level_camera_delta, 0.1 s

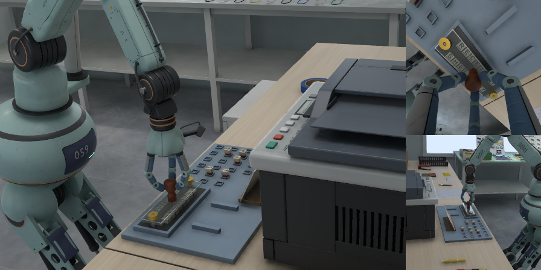R -144 718 1293, -1 100 1, -11 0 -99, 31, tips 0 -23 145, 21 9 146, -19 15 146. Base. Camera 811, -4 42 91, 100 9 0

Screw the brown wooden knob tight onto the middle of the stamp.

R500500500500500500528t500486501i513510501m485505501 B500500500
